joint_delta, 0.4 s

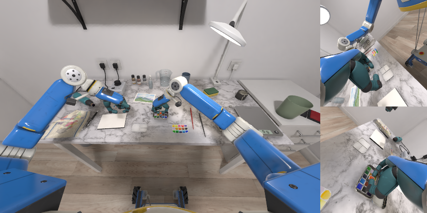R joints 52 28 -40 87 71 -80 -32, 568 -2 25, 0 -10 -99, 11 99 -10, 4, tips 18 33 107, 19 58 108, 7 45 63. L joints 33 55 -13 111 102 -90 -42, 471 187 137, 0 -9 -100, 0 100 -9, 13, tips 17 -27 107, 17 -67 108, 6 -44 74. Torso joints 475. Base. Head 0 45. Camera 135 1 518, 71 0 -71, 0 -100 0

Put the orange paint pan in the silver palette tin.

R513492490483509486468496t501506497i500494497m500500500 L500500500500500500500501t500500500i500500500m500500500 B500500500 E500500
